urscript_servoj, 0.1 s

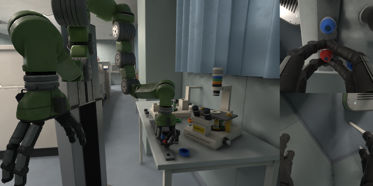R joints 59 -53 87 75 125 141 -23, 232 -447 1006, 0 0 -100, 0 100 0, 126, tips 18 -74 147, 18 74 147, -18 74 147, -18 -74 147. L joints -34 2 6 91 138 122 21, 393 -12 842, 0 -1 -100, 87 50 0, 0, tips 19 5 146, 18 -5 146, -18 -6 146, -18 5 146. Torso joints 825. Base. Camera 530 -648 1195, -38 91 -17, 93 38 -2
servoj([1.0239, -0.9200, 1.5234, 1.3052, 2.1871, 2.4602, -0.4072]) # right
rq_move(0) # right
set_thumb([0.018, -0.074, 0.147]) # right
set_index([0.018, 0.074, 0.147]) # right
set_middle([-0.018, 0.074, 0.147]) # right
set_ring([-0.018, -0.074, 0.147]) # right
servoj([-0.5856, 0.0385, 0.1031, 1.5875, 2.4153, 2.1282, 0.3741]) # left
rq_move(255) # left
set_thumb([0.019, 0.005, 0.146]) # left
set_index([0.018, -0.005, 0.146]) # left
set_middle([-0.018, -0.006, 0.146]) # left
set_ring([-0.018, 0.005, 0.146]) # left
set_torso([0.825])
set_base([0.000, 0.000, 0.0000])

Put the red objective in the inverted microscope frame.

servoj([-0.5831, 0.0359, 0.1027, 1.5893, 2.4165, 2.1263, 0.3728]) # left
set_thumb([0.019, -0.007, 0.141]) # left
set_index([0.018, 0.012, 0.138]) # left
set_middle([-0.018, 0.012, 0.137]) # left
set_ring([-0.018, -0.012, 0.138]) # left
set_base([0.000, 0.000, -0.0001])
